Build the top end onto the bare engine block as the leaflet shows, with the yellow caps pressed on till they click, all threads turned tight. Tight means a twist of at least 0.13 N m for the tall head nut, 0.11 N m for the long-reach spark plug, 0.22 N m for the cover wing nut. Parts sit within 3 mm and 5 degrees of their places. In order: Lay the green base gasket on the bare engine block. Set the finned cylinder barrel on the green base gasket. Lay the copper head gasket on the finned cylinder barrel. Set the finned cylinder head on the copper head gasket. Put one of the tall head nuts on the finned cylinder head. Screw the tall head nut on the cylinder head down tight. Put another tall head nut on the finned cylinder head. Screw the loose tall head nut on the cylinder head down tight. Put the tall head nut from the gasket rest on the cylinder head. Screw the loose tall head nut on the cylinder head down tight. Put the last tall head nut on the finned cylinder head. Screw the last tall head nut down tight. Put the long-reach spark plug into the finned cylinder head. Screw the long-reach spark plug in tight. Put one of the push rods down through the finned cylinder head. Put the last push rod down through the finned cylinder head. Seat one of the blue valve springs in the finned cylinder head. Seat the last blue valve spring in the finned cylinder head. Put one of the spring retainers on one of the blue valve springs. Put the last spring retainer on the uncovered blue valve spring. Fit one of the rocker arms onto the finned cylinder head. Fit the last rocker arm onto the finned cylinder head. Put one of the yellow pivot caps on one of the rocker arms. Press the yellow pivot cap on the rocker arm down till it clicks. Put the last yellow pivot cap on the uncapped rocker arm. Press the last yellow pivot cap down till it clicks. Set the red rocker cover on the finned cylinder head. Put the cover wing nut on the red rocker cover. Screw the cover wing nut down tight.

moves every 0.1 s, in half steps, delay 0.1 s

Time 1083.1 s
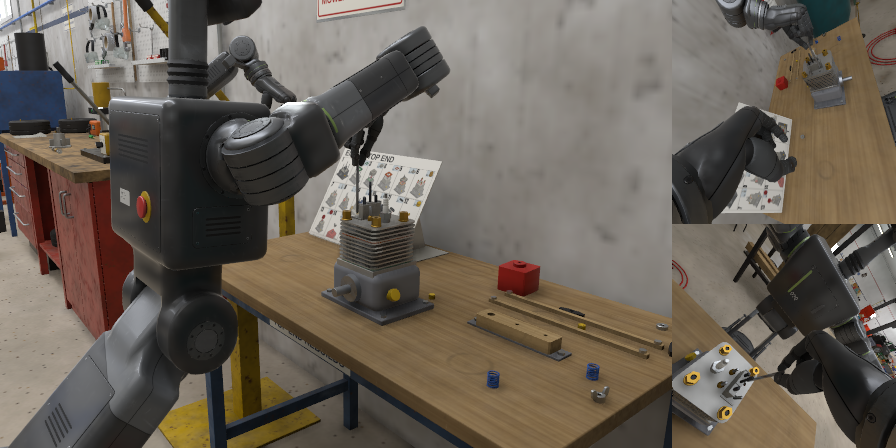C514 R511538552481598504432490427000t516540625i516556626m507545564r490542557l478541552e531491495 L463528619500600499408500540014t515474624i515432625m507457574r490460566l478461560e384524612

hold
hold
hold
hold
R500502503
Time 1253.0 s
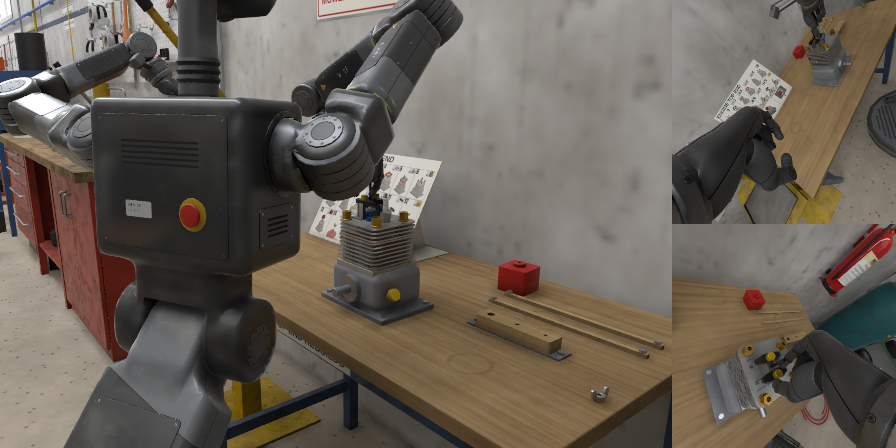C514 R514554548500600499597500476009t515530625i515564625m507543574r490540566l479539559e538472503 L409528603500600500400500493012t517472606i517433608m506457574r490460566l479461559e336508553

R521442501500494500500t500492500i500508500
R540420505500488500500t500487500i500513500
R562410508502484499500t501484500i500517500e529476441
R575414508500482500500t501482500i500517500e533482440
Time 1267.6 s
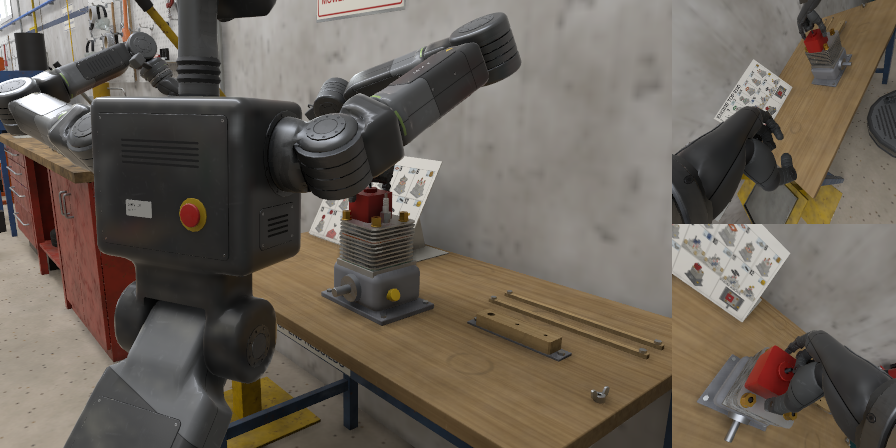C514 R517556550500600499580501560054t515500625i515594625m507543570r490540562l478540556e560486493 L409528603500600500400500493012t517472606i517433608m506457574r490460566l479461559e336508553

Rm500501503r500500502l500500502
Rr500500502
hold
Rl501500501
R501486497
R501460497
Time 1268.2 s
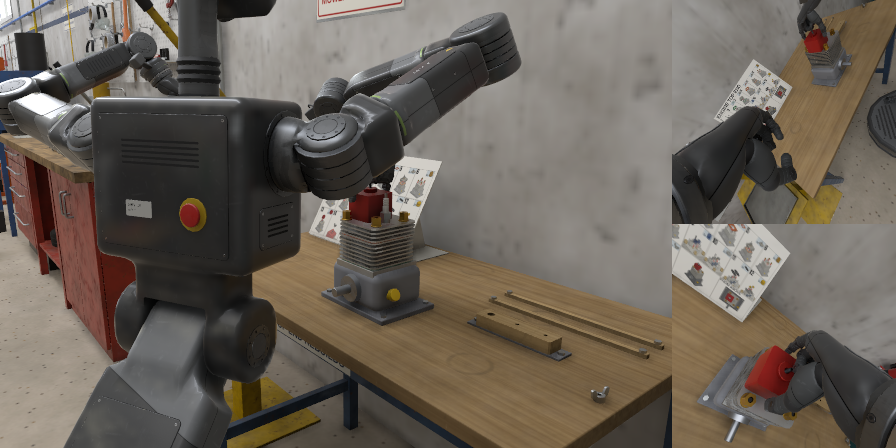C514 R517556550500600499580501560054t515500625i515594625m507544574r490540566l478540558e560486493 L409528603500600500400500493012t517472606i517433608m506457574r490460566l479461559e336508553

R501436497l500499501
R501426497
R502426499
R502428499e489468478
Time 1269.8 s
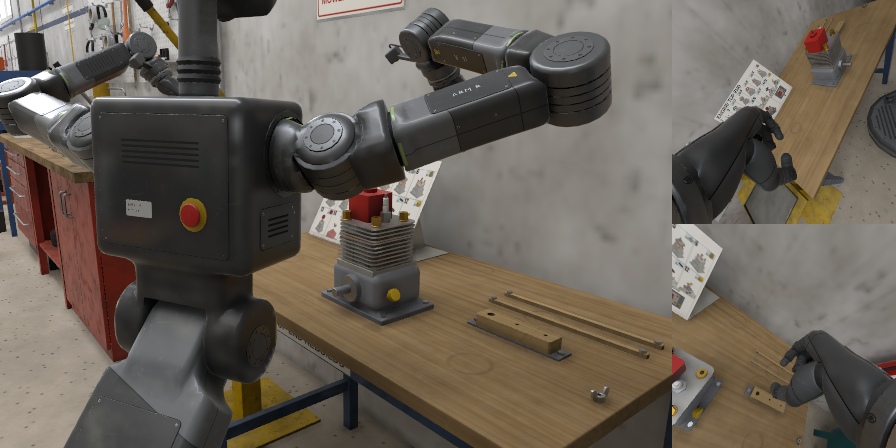C514 R559528523500600500580500560018t515523624i515568625m507544574r490540566l478539560e577500441 L409528602500600500400500493012t517472606i517433608m506457574r490460566l479461559e336508553

R583498420500514500500t500503501i500499500m499500500r501500500l501500500
R578498413499518498500i500502500r500500501
R572498410499524498500r500500501
R565498406500526500500t500499500
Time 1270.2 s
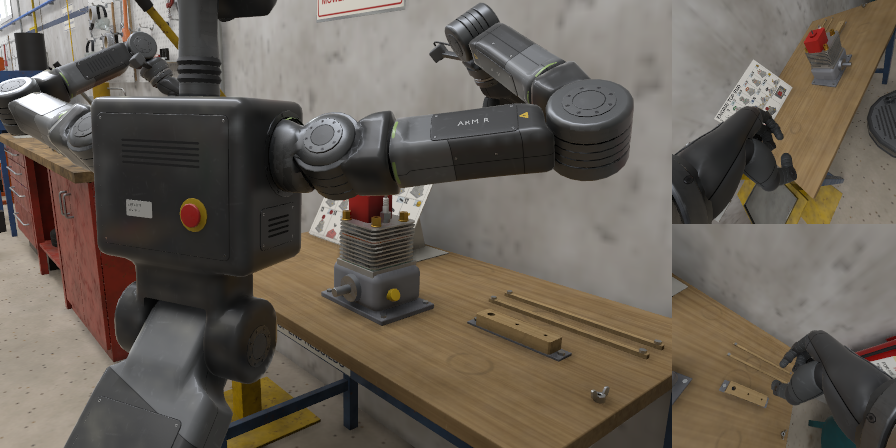C514 R577528507500600500585500552014t515526625i516566625m506544574r490540566l479539560e576515426 L409528602500600500400500493012t517472606i517433608m506457574r490460566l479461559e336508553

R563502405500528500500
R560510404499532498500
R556526404497536499500
R546546411497538499500e466552448
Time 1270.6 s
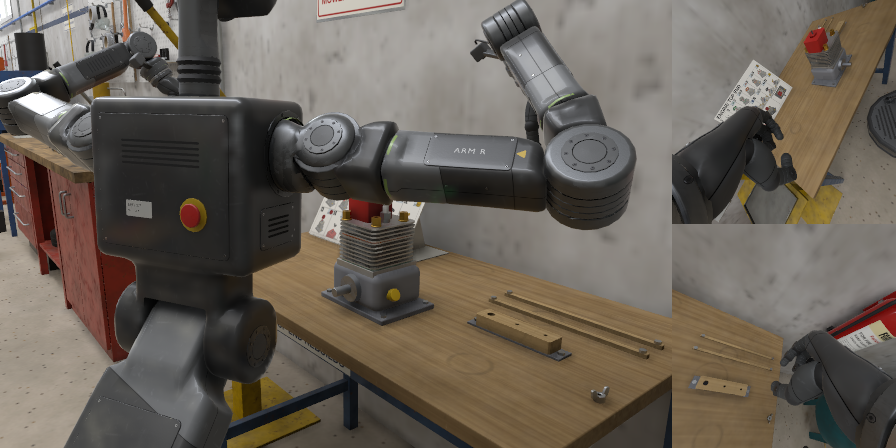C514 R590529487500600501594500534016t515525625i516568625m506544574r490540567l479539560e572527416 L409528602500600500400500493012t517472606i517433608m506457574r490460566l479461559e336508553

R533568422500540500500e454542438
R519586433499542498500e447530432
R508596443499542498500e443508432
R502602450500540500500e442490435
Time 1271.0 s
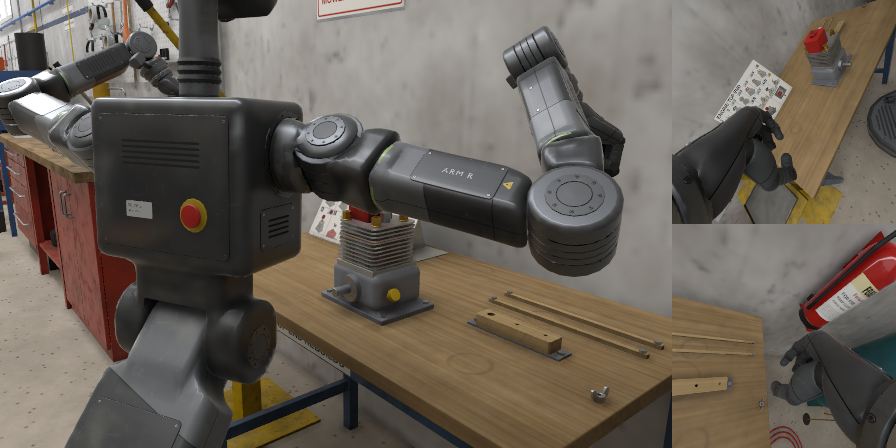C514 R597542470500600500600500507016t515525625i516568625m506544574r490540567l479539560e563536403 L409528602500600500400500493012t517472606i517433608m506457574r490460566l479461559e336509553

R501604453500540500500e446472439
R501604453500540500500
R501604453500540500500
R502602454500540500500e477500480
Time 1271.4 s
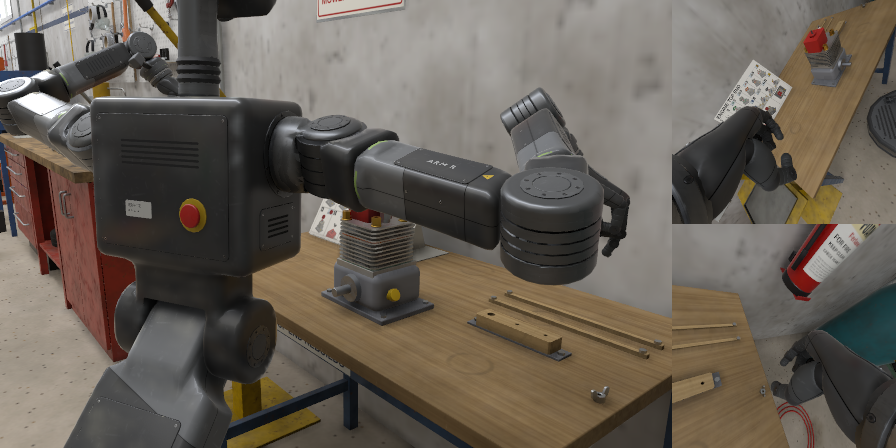C514 R597563460500600500598500478016t515525625i516568625m506544574r490540567l479539560e552533391 L409528602499600500400499493012t517472606i517433608m506457574r490460566l479461559e336509553

R501606453498540501500e485502487
R501604453500540500500e489502492
R501600457500536500500e496502497
R501594462500532500500e504502503
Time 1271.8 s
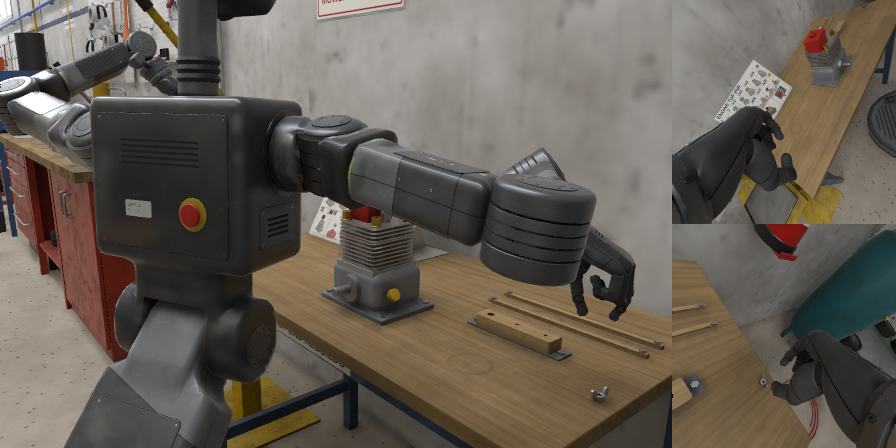C514 R598584450500600500588500452016t515525625i516568625m506544574r490540567l479539560e548533388 L409528602500600500400500493012t517472606i517433608m506457574r490460566l479461559e336508553

R502582472500524500500e510506506
R500564487500514500500e513498509
R500542496e515490513
R500518500e511488508
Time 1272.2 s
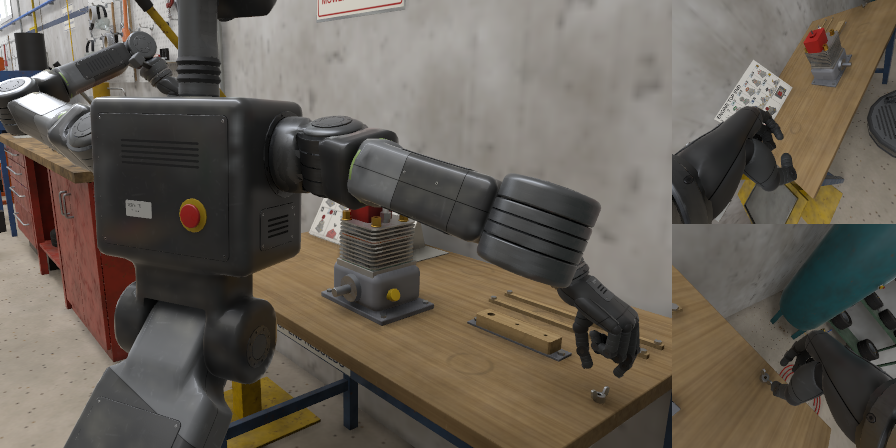C514 R598603444500600500578500437016t515525625i516568625m506544574r490540567l479539560e550532389 L409528602500600500400500493012t517472606i517433608m506457574r490460566l479461559e336509553

Re504496503
hold
hold
hold
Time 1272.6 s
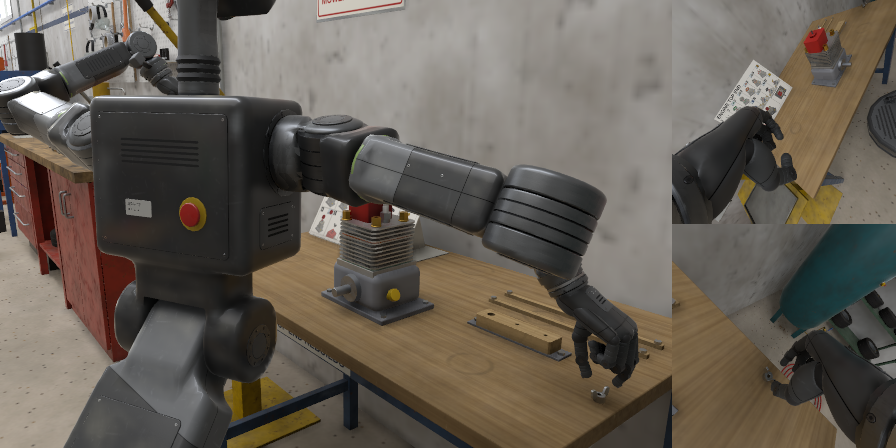C514 R598604443500600500578500437016t515525625i516568625m506544574r490540567l479539560e550532390 L409527602500600500400500493012t517472606i517433608m506457574r490460566l479461559e336508553

hold
R500498504
R499498507
hold
hold
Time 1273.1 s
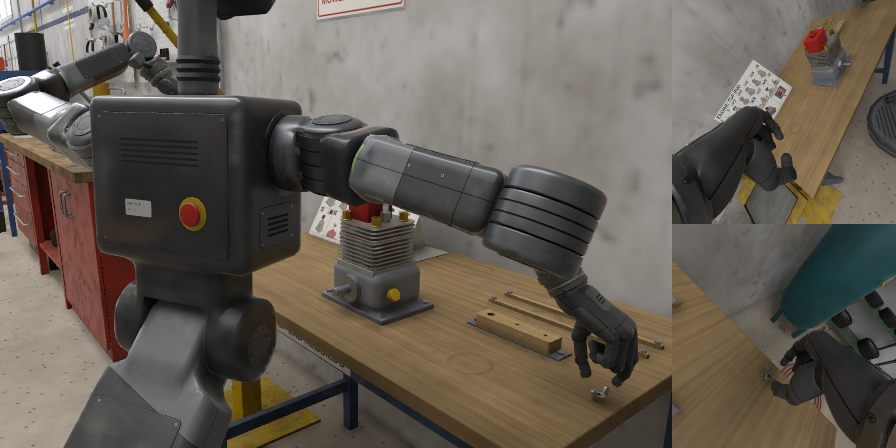C514 R598604444500600500578500437016t515525625i516568625m506544574r490540567l479539560e551532390 L409528602500600500400500493012t517472606i517433608m506457574r490460566l479461559e336508553

R501500502
hold
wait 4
R502518504500498500500
R503534505499494498500e522478518
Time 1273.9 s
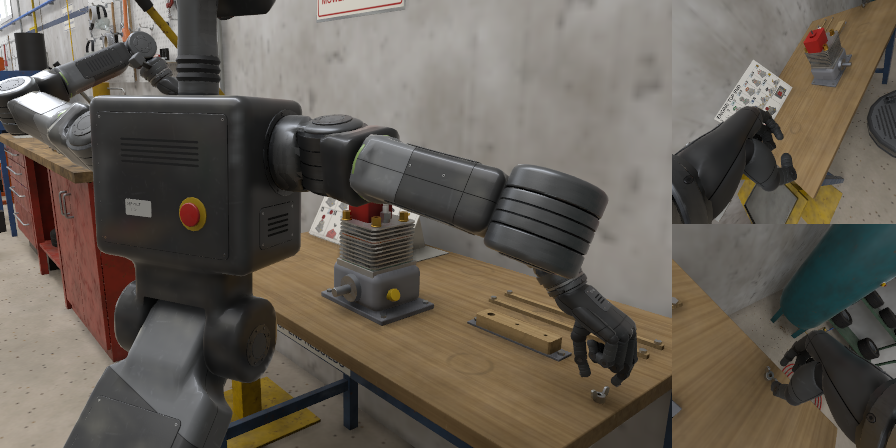C514 R598604444500600500578500437016t515525625i516568625m506544574r490540567l479539560e551532390 L409528602500600500400500493012t517472606i517433608m506457574r490460566l479461559e336508553

R503540505e529470524
R503532505498496501500e527476523
R502518504e514486511
hold
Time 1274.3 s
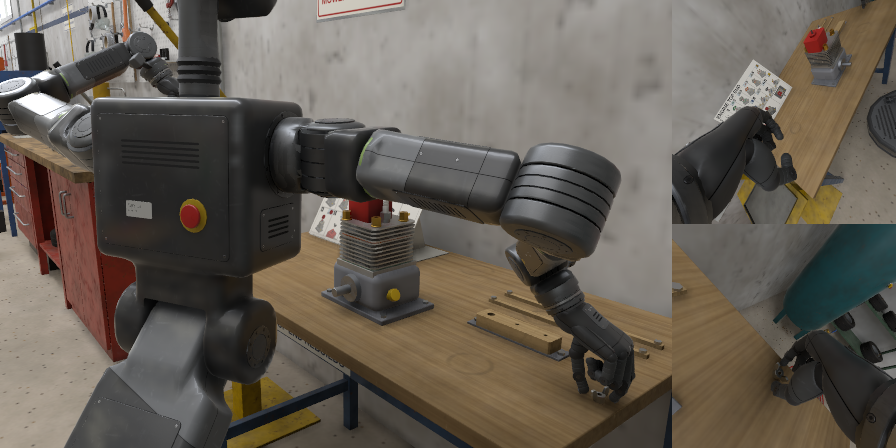C514 R598612445500600499580499440016t515525625i516568625m506544574r490540567l479539560e556527394 L409528602500600500400500493012t517472606i517433608m506457574r490460566l479461559e336509553

R500500500
Rt500504500i500498500
Rt500506500i500496500
hold
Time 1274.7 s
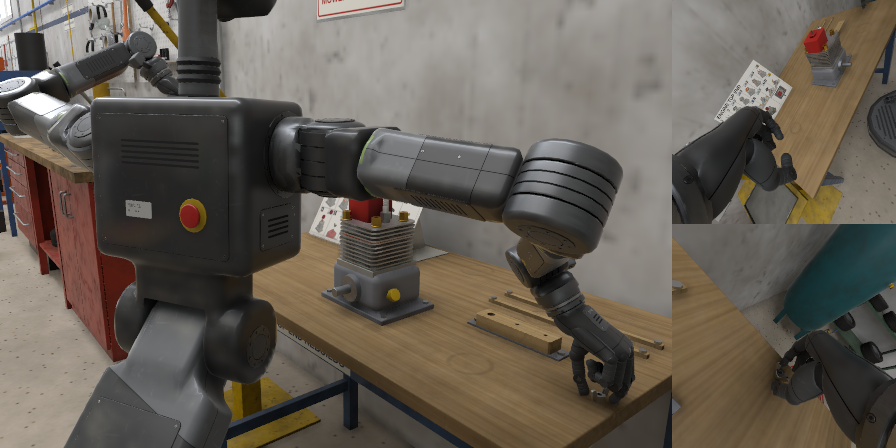C514 R598612445500600499580499440014t515527625i516567625m506544574r490540567l479539560e556527395 L409528602500600500400500493012t517472606i517433608m506457574r490460566l479461559e336509553

Rt500505500i500496500
Rt500505500i500496500
Rt500505500i500496500
Rt500505500i500495500
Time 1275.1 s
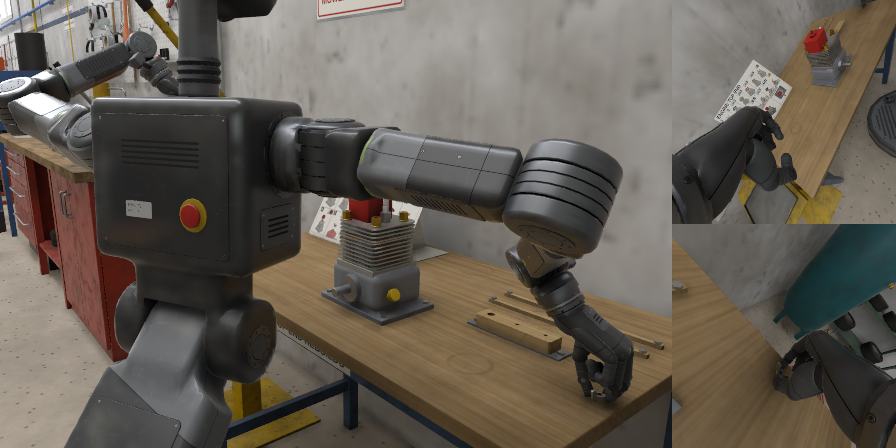C514 R598612445500600499580499440005t515533625i516563626m506544574r490540567l479539560e556527395 L409528602500600500400500493012t517472606i517433608m506457574r490460566l479461559e336509553

Rt500503499i500497499r500500499
Rt501509497i501491497m500500498r500500498l500501498
Rt501514495i502486495m500500497r500500497l500500497
Rt501516494i502485495r500500497
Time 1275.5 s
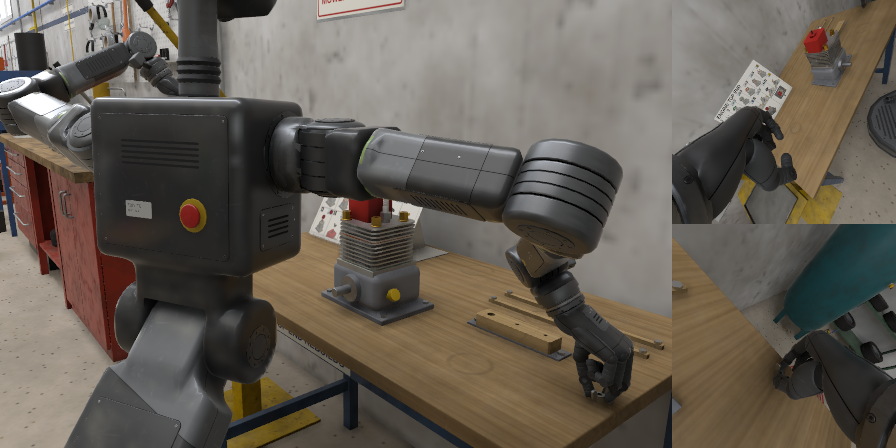C514 R598612445500600499580499440003t515535625i516561625m506544573r490540565l479539559e556527395 L409528602500600500400500493012t517472606i517433608m506457574r490460566l479461559e336509553

Ri502485495m500500497r500500497l501500497
Rm500500497r500500497
Rt502515495i503484495m500500497r500500497l501501498
Rm500500497r500500497l500500498
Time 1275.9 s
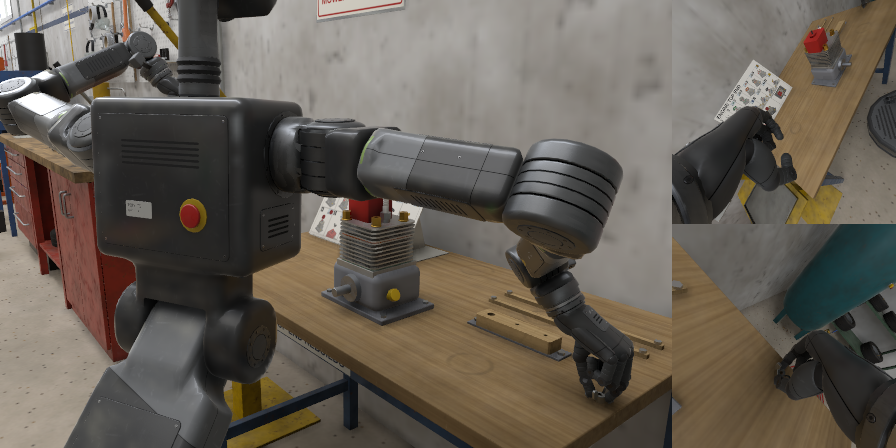C514 R598612445500600499580499440002t515536624i515561625m506544570r490540561l479539555e556527395 L409528602500600500400500493012t517472606i517433608m506457574r490460566l479461559e336509553

hold
R501496502m500500497r500501497l500500498
R501490502
R500484500t503515495m500500497l500501498
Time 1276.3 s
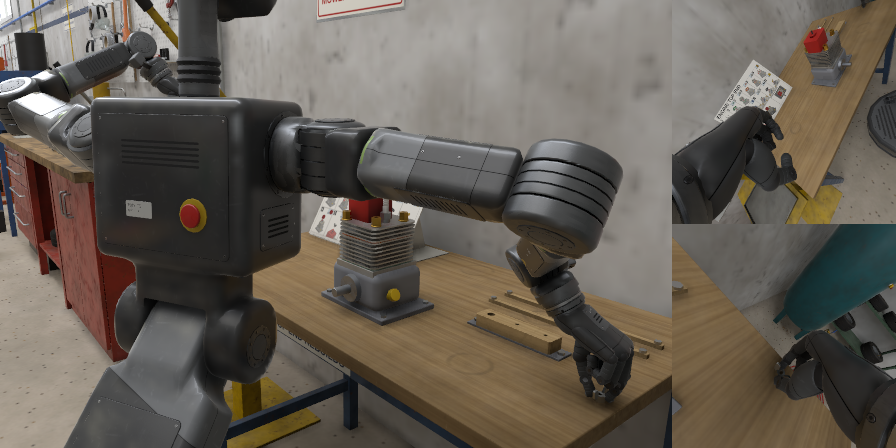C514 R598612445500600499580499440002t514535624i516561626m506545566r490540558l479540553e556527395 L409528602500600500400500493012t517472606i517433608m506457574r490460566l479461559e336509553

R498478501
R498476501m500500497r499501499l500501499
R501476502
R501456502
